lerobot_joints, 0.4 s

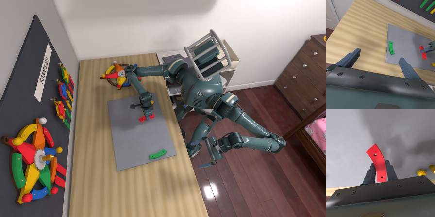R joints 86 41 -77 115 -87 101 95, 394 -136 65, -1 0 -100, -35 -94 0, 28. L joints 120 93 -93 128 -76 62 -168, 413 294 213, 62 -45 -64, -49 -86 13, 110. Torso joints 253. Base. Camera 807 395 1077, -43 -40 -81, -73 68 5
{"right_j1.pos": 86.4, "right_j2.pos": 40.6, "right_j3.pos": -77.2, "right_j4.pos": 115.3, "right_j5.pos": -87.4, "right_j6.pos": 100.6, "right_j7.pos": 95.1, "right_grip.pos": 25, "left_j1.pos": 120.3, "left_j2.pos": 93.2, "left_j3.pos": -93.2, "left_j4.pos": 127.6, "left_j5.pos": -75.9, "left_j6.pos": 62.0, "left_j7.pos": -168.5, "left_grip.pos": 100, "t1.pos": 253.2, "forward.pos": 0.0, "left.pos": 0.0, "turn_left.pos": 0.0}

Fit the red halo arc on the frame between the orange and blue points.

{"right_j1.pos": 86.1, "right_j2.pos": 59.3, "right_j3.pos": -72.9, "right_j4.pos": 125.6, "right_j5.pos": -83.0, "right_j6.pos": 102.2, "right_j7.pos": 90.9, "right_grip.pos": 0, "left_j1.pos": 120.3, "left_j2.pos": 93.2, "left_j3.pos": -93.2, "left_j4.pos": 127.6, "left_j5.pos": -75.9, "left_j6.pos": 62.0, "left_j7.pos": -168.5, "left_grip.pos": 100, "t1.pos": 253.2, "forward.pos": 0.0, "left.pos": 0.0, "turn_left.pos": 0.0}
